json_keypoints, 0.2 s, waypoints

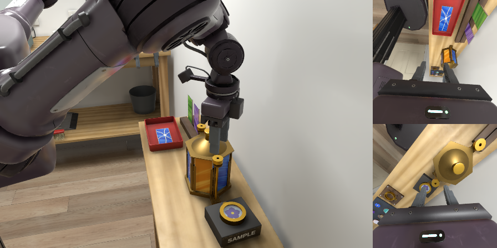R 472 -173 1051, 0 0 -100, 80 60 0, 45. L 445 196 1123, -14 -59 -80, 97 -24 0, 45. Base. Camera 148 -655 1449, 38 76 -52, 89 -45 -1
{"right": {"points": [472.5, -172.1, 1170.9, 446.7, -192.1, 1051.0, 498.2, -152.9, 1050.9]}, "left": {"points": [462.1, 266.5, 1219.1, 476.2, 188.3, 1123.5, 413.2, 204.2, 1123.3]}, "base": [0.0, 0.0, 0.000]}

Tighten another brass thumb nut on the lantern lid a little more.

{"right": {"points": [473.3, -172.2, 1169.9, 447.0, -192.3, 1050.1, 498.7, -153.2, 1049.7]}, "left": {"points": [462.2, 266.9, 1218.9, 476.4, 188.6, 1123.3, 413.3, 204.5, 1123.1]}, "base": [-0.1, 0.1, 0.000]}
